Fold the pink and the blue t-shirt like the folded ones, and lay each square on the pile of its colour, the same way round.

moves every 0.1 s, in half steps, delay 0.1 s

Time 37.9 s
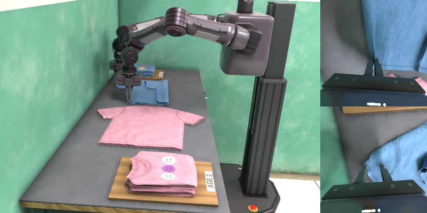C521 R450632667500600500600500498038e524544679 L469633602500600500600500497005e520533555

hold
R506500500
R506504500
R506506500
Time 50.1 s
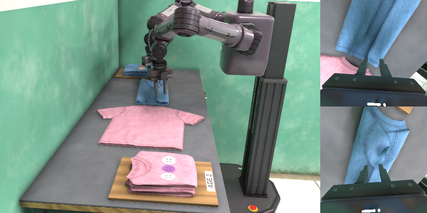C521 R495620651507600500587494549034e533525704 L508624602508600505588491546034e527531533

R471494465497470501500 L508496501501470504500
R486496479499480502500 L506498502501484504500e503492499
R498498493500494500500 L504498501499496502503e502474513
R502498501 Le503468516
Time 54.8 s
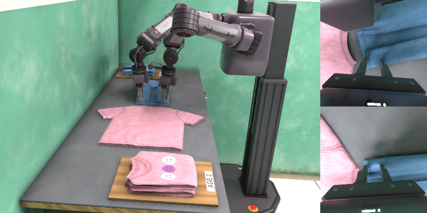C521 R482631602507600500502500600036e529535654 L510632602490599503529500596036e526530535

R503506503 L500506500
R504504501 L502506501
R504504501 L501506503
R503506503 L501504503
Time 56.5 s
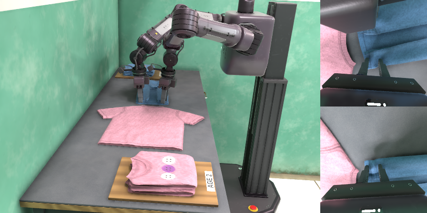C521 R482633602506600499502501600027e529536654 L510633602491600503529500596028e526532535

hold
R505504504501500498495 L501504503502500501494
L503504505
R505506504
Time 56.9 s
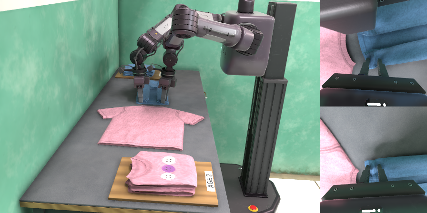C521 R482633603507600499502501600022e529536654 L510633602490599503529500596022e526532535

hold
R504504506500500500495 L501504504500500500495
hold
hold
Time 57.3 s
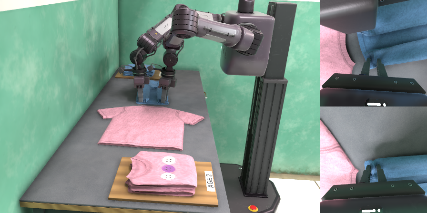C521 R482633603506600499502500600018e529536654 L510633603490599503529500596018e525532535

R503504503501500498497
R503504503501500498494 L503504505500500500494
R505506504
hold
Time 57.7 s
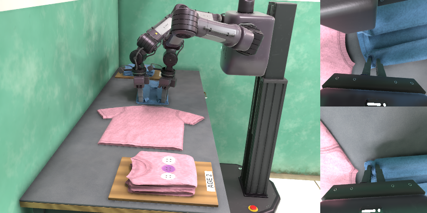C521 R482633603507600499502500600013e529536654 L510633603490599503529500596014e525532536

hold
R505504504500500500494 L501506504502500501493
R504504506500500500494 L501506504502500501493
hold
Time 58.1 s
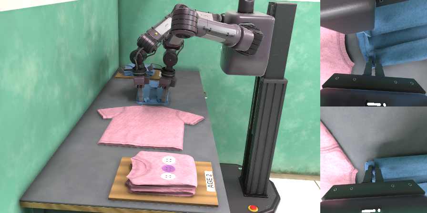C521 R483633603506600499502500600007e528535655 L510633603490599503529500596006e525532536

hold
R503506505 L503504503
hold
L501506503500500500490
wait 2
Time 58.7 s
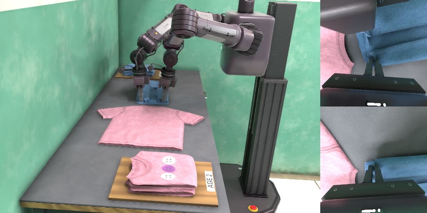C521 R483633603506600499502501600007e528535655 L510633603490599503529500596005e525532536

hold
hold
R503504503
hold
hold
R503506505
hold
L502504501
hold
hold
L502506501
hold
R503504503
hold
R503506505
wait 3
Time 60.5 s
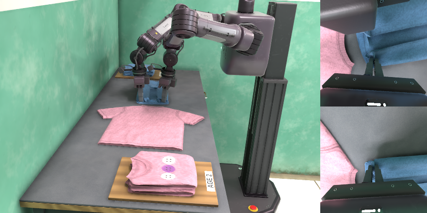C521 R483633603507600499502501600007e528535655 L510633603490599504529500596004e525532536

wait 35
R503490505503500499500 L503492503498502499500
R503474505e502500494 L503476503
R503462509e499496504 L504464508
R503456516e501480511 L506456514
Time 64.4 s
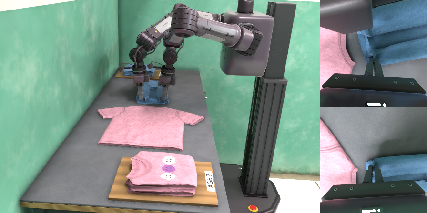C521 R482629604507600500502500600006e528534656 L510629604490599503530500596004e526529536

R503454522 L505454523
R502452526 L506454527500502500500
R500452534 L504452533
R498450537 L505450535
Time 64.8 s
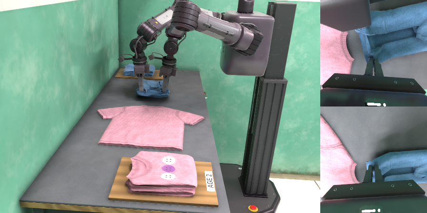C521 R482618610507600500502500600006e529527662 L511619610490599503530500595004e526524539

R499450542 L505450542
R499450548e510464528 L506452548498502499500e497470541
R500452552 L508454553500502500500
R500456552 L509458551
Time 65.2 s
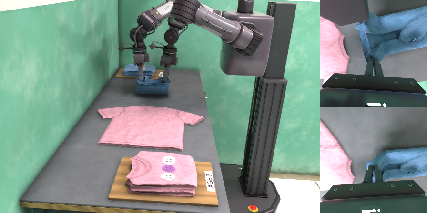C521 R482607620507600500502500600006e531518670 L512608620490599503531500595004e526518547

R502474532 L507474532
R501492511
L503500499
R501500498502500501500
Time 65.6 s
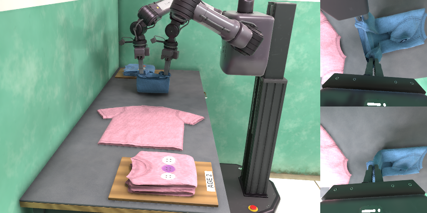C521 R481604624507600500502500600006e532516673 L512605624490599503531500595004e526517551

hold
R503496505 L503496503500502500500
R500482525504500501500 L503480524504502499500
R499466548510498501500 L503464549511502499500
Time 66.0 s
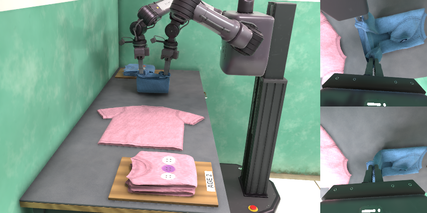C521 R481603626507600502502498600006e532515674 L512603626490599505532498595004e526517551

R501462563513500500500 L503462562513502500500
R502470566513500500500e515472505 L504472566513502500500e498494531
R501490568513500500500e516476503 L504490566513502500500e493502534
R501508568513500500500e508488507 L502510566513500500500
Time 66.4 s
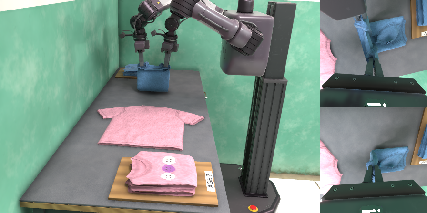C521 R481597640507599511502488599006e536508676 L512597640490598514533490594004e526515558

R499522567513500500500 L502524566513500498500e481536534
R499530567513500500500 L502530566513500500500e478546535
R500534565512500502500 L501536563513500500500
R501536561512500502500 L502540559513500500500
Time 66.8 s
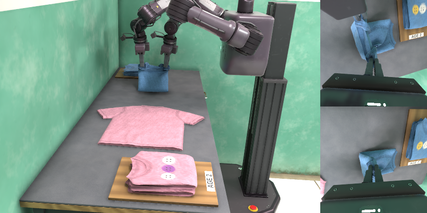C521 R481604655508598521502479598006e536509680 L512603654491597523533481592004e522523566

R502538558513500500500 L504542558513500500500
R501540555510500501500 L504542554511500499500
R500542551508500501500 L503544549509500499500
R502544547508500501500 L504546545508500501500
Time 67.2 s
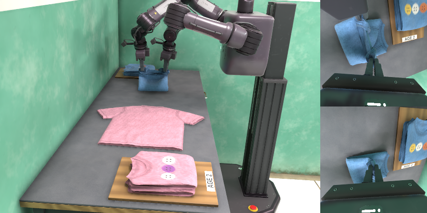C521 R481613667508596528502472596006e534513683 L512613667491595531533474591004e520531573

R502542540508500501500 L504546539508500501500
R502540534508500501490 L503544535508500501500
R502540528e484536512 L503544528506500500500e494552517
R501538523504500501500e485536514 L503542522504500499500e496560511
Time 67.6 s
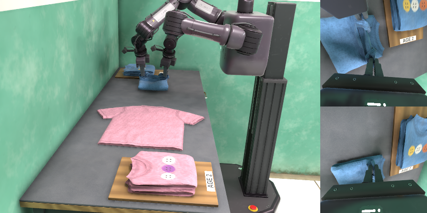C521 R481623676508594533502467594006e531518686 L512623675491593535533469589004e519540579

R502536520504500501500e486538512 L503538516e499558508
R502532513e488536511 L503534511502500501500e498552506
R503518505e492524506 L504522506e499534502
hold
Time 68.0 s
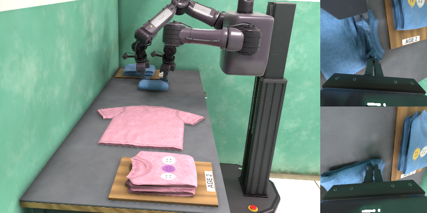C521 R481629679508594534502466594005e529524689 L512629678491593537533468589004e519550580

hold
hold
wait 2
R502500501500500500513 L503502499501502498514
R501498503499500502500e496506499 L504502501e499518497
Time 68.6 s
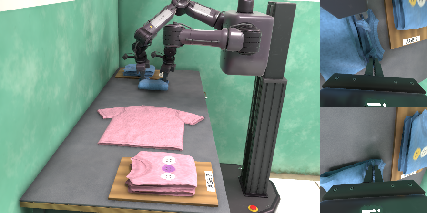C521 R481629679508594534502466594005e529524689 L512629678491592537533468589004e519550580

R501498504 L503500503e501526498
R501496509 L504500508e502522501
R503496511502500501500 L503500509502500501500e502514507
R503498511504500499500 L501500509504498501500e501516503
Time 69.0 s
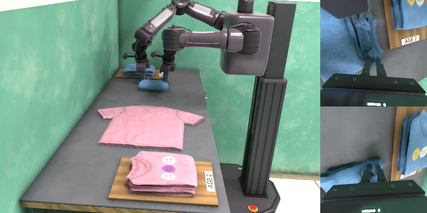C521 R481629681507594534502466594018e530524691 L513629680492592538533467588018e519554581

R503500511504500499500 L503500511504498499500e502522501
R503498511504500501500 L501500511504500499500e502520501
R502500513506500500500 L502500513506500500500
R501498515506500500500 L501500515506500500500
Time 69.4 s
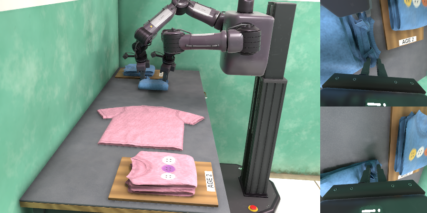C521 R481629683507593536502463593018e530524691 L513629682492591540533465588018e519557581

R503500516506500500500 L501500515506500500500
R503498518506500500500 L503500516506500500500
R503500516506500500500 L503500518506500500500
R501498515506500500500 L501500517506500500500
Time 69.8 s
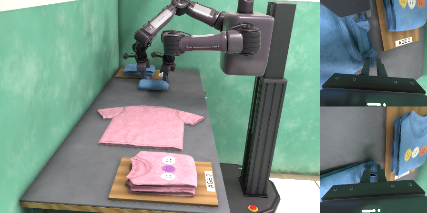C521 R481629687508591541502459591018e529524690 L513629686492590544533461586018e520559582

R501498515506500500500 L501500515506500500500
R503500516506500500500 L501498515506500500500
R503500516506500500500 L501498515506500500500
R501498515506500502500 L501500515506500500500
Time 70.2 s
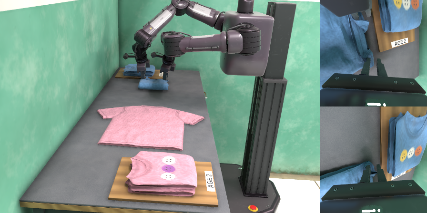C521 R481629691508589545502454589018e529525689 L513629690492587548533457584018e520560583

R502498513506500502500 L503500516506500500500
R503498511504500499500 L503500511506500500500
R503500509504500499500 L503498509
R501496509 L501496509504500501500
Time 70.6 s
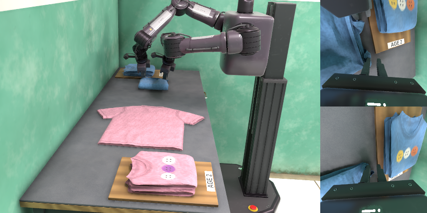C521 R481629694508587548502451587018e529525689 L513630693492585551533453582018e520562583

R502484507502500501500 L502484507
R503474505 L501476503
R504480501 L503480499
hold
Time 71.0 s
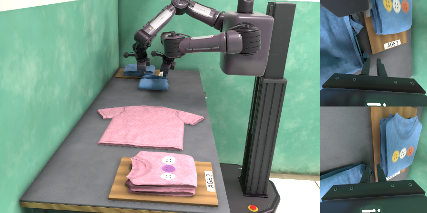C521 R481626696507586550502450587018e530523690 L513626695492585553533452581018e520561584

L501498498
hold
hold
hold
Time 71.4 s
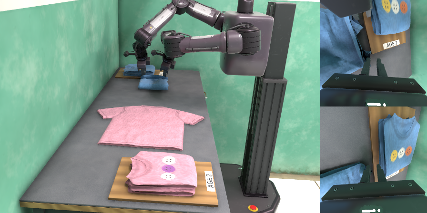C521 R481626696508586550502450587018e530523690 L513626695492585553533452581018e520561584

R501498496 L503498497
R502498494 L502498494
R502498494
hold
hold
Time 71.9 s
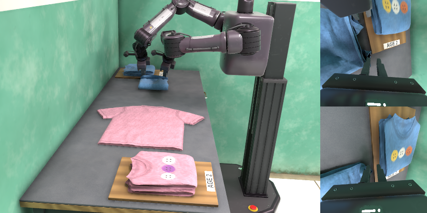C521 R481626695508586550502450587018e530523689 L513626694492584553533452582018e520561583

hold
R503488499 L503488499498500499500
R503478497498500499500 L503478497
R503472497496500501500 L501474496496498501500
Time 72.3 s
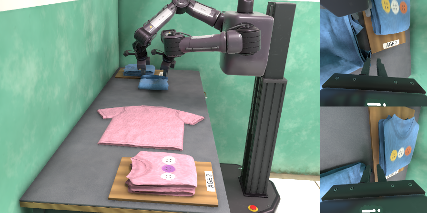C521 R481623695508587549502451587018e531522690 L513624694492585552533453582018e520560584

R503474497496500501500 L502474494496498501500
R502478494494500500500 L502478494496500501500
R502484494 L502484494494500500500e501480509
R501490496498500499500 L501490496e500468506
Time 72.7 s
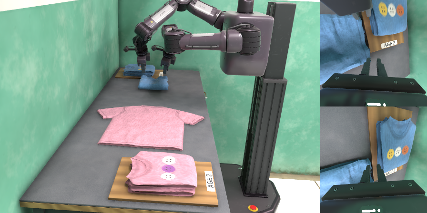C521 R481619694507589546502454589018e532519692 L513619694491587549532456584018e520555586

Le500466506
R503496497500500500506 L501496496500500500506e498472499
R502496486496500501500 L502494486496498499500
R504494476491500501500 L500492475492498499500
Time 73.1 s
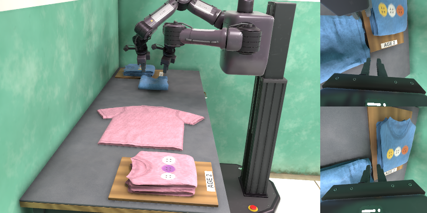C521 R481619693508590544501456590018e533518693 L513619692491588547531458585018e520549586

R504492482 L502494482494498500500
R502496492498500499500 L502498492
hold
R503500499 L501498498
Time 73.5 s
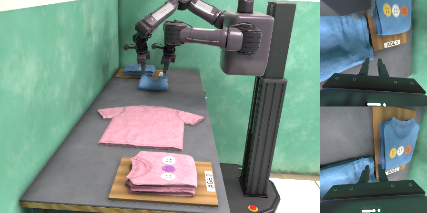C521 R481618691507591541502459591024e533518693 L513618690491589544530460587024e520548586

hold
hold
R505496472494502500506 L501496471496500501506
R505494445489502501513e497498484 L498492442489500501513
R504494430487500500500 L497492430487500500500
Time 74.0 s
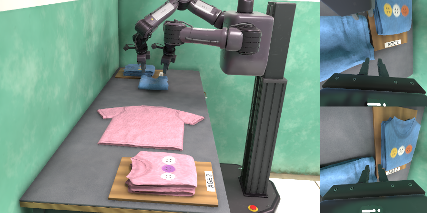C521 R481618687508592538502462592024e533517692 L512618686491591541531463588024e519547582

R505496426487500500516 L498496428487498500510e493480462
R505498432487500500500 L499498432487498500500e495482469
R505498439487500500500 L499498439487498500500e497486472
R505502439487500502500 L498502441488498498500
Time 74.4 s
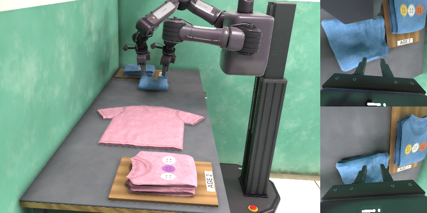C521 R482617672508595529502471596040e532517689 L512617671490594533530471591041e518543575

R505506439489500501500 L497506438488498498500
R504508442489500501500 L498508441487498500500
R505510447489500501500 L498510447487498500500
R503510457489500501500 L499512458489498501500
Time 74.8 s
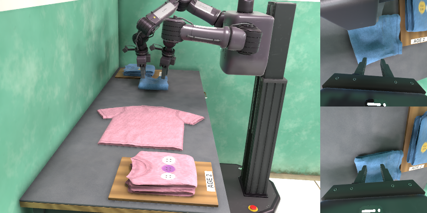C521 R482619659507598521502479598040e531520687 L511619658490597524528480594041e517543569

R502510467489500501500 L502514467492498499500
R502514475 L502514475494498500500
R504516482 L502516482
R502518486 L502518488500500500500
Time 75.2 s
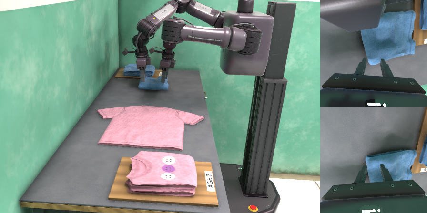C521 R483621652507599515503485599040e530522687 L510621652490598518527485595041e517543567

R501518490 L501516490
R501510496 L502510494
Le500498500
hold
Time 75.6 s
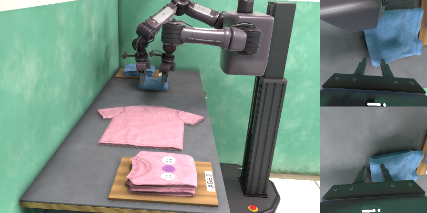C521 R482625650507599515502484599040e529524685 L510625650490598518527485595041e517545565

hold
hold
hold
L500498500
R502498501
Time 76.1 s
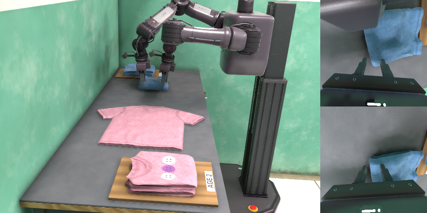C521 R482625650507599515502485599040e529524685 L510625650490598518527485595041e517544565

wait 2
R502500501
hold
R502500501500500500504 L501502503500500500503
R503504503 L503504505
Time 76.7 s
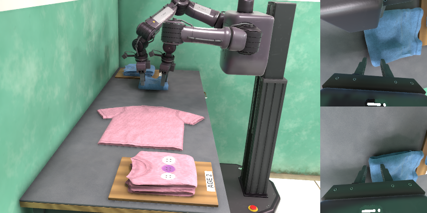C521 R482625651507599515502485599040e529524685 L510625650490598518527485595041e517544566

R504508508501500498500 L504508508500498500500
R504512508 L503514509
R503516505 L501516509
R503518503 L503516505
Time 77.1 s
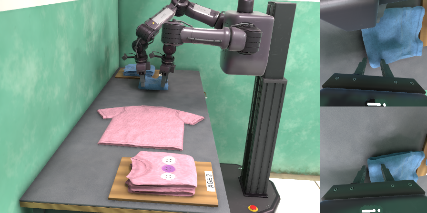C521 R483628652508598515502484599044e528526685 L510628652490598518526485595041e517546568

R503516503 L502516501
R502512501 L502514501
R503508499 L502508501
hold
